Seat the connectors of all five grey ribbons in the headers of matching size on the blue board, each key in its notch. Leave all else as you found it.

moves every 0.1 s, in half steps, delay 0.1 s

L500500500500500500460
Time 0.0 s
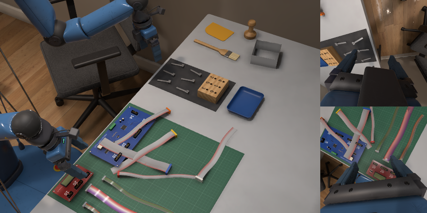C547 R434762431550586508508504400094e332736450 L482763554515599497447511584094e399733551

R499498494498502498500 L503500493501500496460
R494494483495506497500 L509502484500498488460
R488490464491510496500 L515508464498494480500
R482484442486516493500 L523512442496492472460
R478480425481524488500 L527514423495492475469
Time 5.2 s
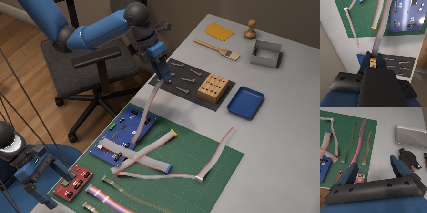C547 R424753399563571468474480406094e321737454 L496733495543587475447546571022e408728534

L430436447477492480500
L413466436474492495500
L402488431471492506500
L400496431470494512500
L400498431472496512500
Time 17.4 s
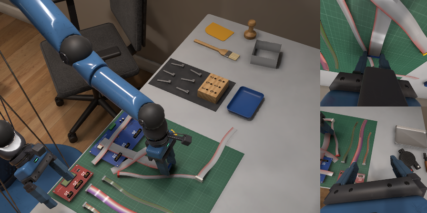C547 R424750399563571468474480406094e327749450 L497779437519598491545500589037e429703495

R498476502e498474500 L498476502e500474500
hold
L500498500
hold
hold
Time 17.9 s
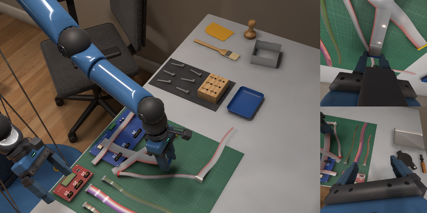C547 R424746400563571468474480406094e327745451 L497775437519598491545500589037e429700496

hold
L507496496497500495500
L518490490492500489500
L535482480485500479500
L550476473481500467500
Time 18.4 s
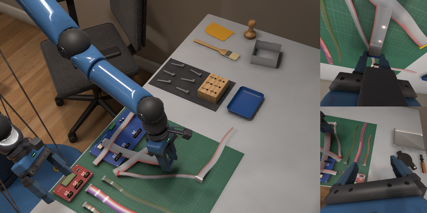C547 R424746399563571468474480406094e327745451 L500774435524596486545501589037e428703497

L561470469475500460500
L570460463470500455500
L568444463470502455500
L557426470471502461500
L524406487479502480500
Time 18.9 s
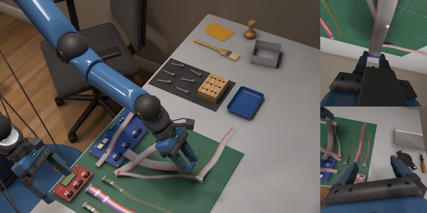C547 R424746399563571468474480406094e327745451 L517762426557574465547506588037e425710501

L490392502490504500500
L473384510496504509500
L470388514495500515500
L475400517483482526500
L483418518469462535500
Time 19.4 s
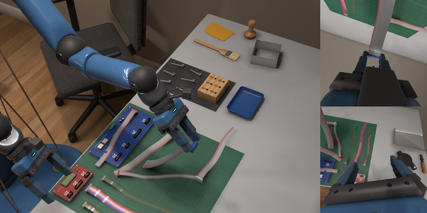C547 R424746399563571468474480406094e327745451 L514732427555571457546517587037e424713503

L497450517457446540500
L507480515453436540500
L511494514451432539500
L511494514451430537500
L512494516449430537500
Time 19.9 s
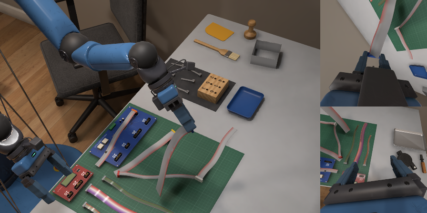C547 R424746399563571468474480406094e327745451 L514723432553572456482560578037e426712504

L511494514449432537500
L511496514449432537500
L511496514447432538500
L511496514447434538500
L513494514445434538500
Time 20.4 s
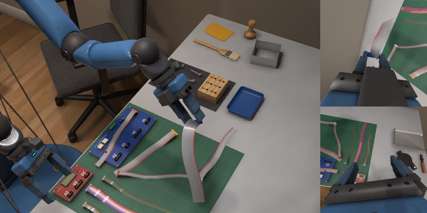C547 R424746399563571468474480406094e327745451 L517722436556570456426566511037e427713506

L511494514445434538500
L511494514445434538500
L511494514445434538500
L506502517447436538500
L484528530462444541500
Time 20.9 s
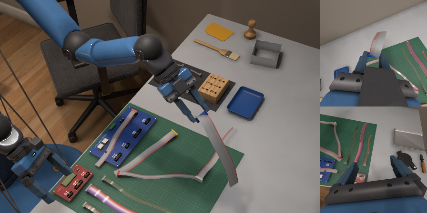C547 R424746399563571468474480406094e327745451 L521721440559568456427522435037e427714509

L458558542478456541500
L438576546498474537500
L426586546515492534500
L420588547523500532500
L418588550526502535500
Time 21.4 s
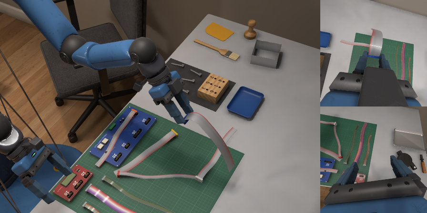C547 R424746400563571468474480406094e327745451 L508737450547582466446495416037e422721513

L415586553527502539500
L411582555529502543500
L411578553532502544500
L416574550534502544500
L427568544529502539500
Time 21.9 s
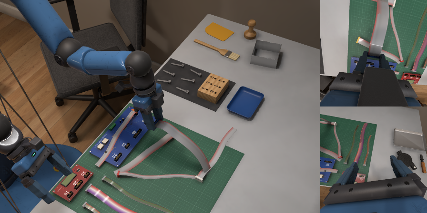C547 R424746400563571468474480406094e327745451 L483762466508599492447498415037e416727516

L440560537523502534500
L460546525517500525500
L478528513512500516500
L489514506
L496506503502500502500
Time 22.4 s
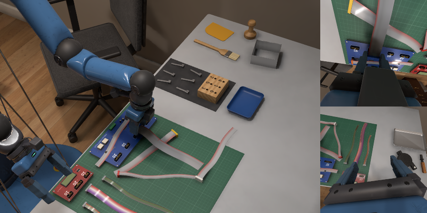C547 R424746399563571468474480406094e327745451 L471774473485598509447500415037e416726515

hold
hold
L500500500
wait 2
L498504500500498500500
L498508498
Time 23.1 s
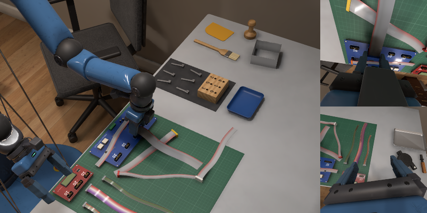C547 R424746399563571468474480406094e327745451 L471775473484598510447500415037e416726515

L500510498500498498500
L500508500
L500506500
L498506500
L498508500
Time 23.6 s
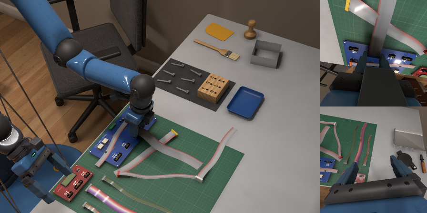C547 R424746400563571468474480406094e327745451 L471778473485598510448501414037e416726515

L498510500
hold
hold
L498514500
L498520500
L498526500
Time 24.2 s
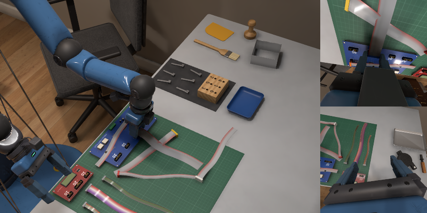C547 R424746400563571467474480406094e327745451 L471778473485598510448501414037e416726515

L496530501
hold
L496522501
hold
hold
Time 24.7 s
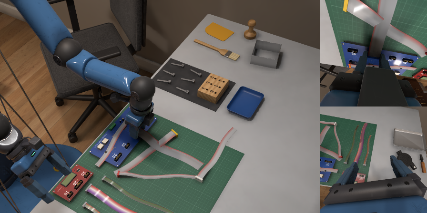C547 R424746400563571467474480406094e327745451 L471779473485598510448501414037e416726515

L496512501
L498506500
L498504498
L498502498498500502500
hold
hold
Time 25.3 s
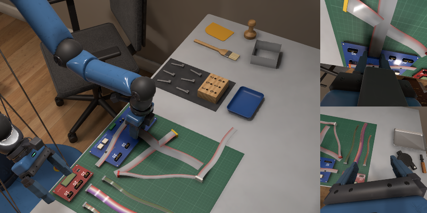C547 R424746400563571468474480406094e327746451 L471779473485598510448500414037e416726515

R500500498 L498504498500500500512
hold
hold
hold
hold
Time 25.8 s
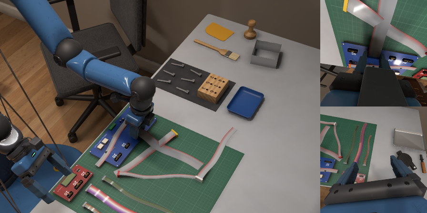C547 R424746399563571467474480406094e327745451 L471780473485598510448500414049e416726515

L498502500
hold
hold
hold
hold
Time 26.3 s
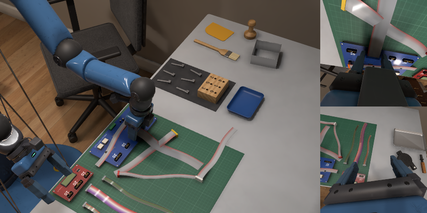C547 R424746399563571468474480406094e327745451 L470780473485598510448500414049e416727516

L502492500
L502484500
L500480500494500493500
L500480500488502484500
L500486502488502480500
L500494500488502480500
